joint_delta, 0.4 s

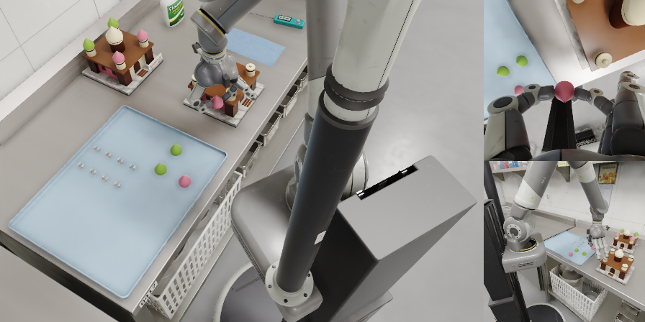R joints 25 24 32 123 -32 44 97, 498 26 152, 0 0 -100, 5 -100 0, 31, tips 0 -28 158, 30 107 171, 0 26 160, -30 106 172. Torso joints 891. Base. Camera -227 360 1031, 49 -28 -83, -49 -87 1

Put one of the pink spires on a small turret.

R594552516392461584253485t500503498i500500500m500493498r500499500 B500500500
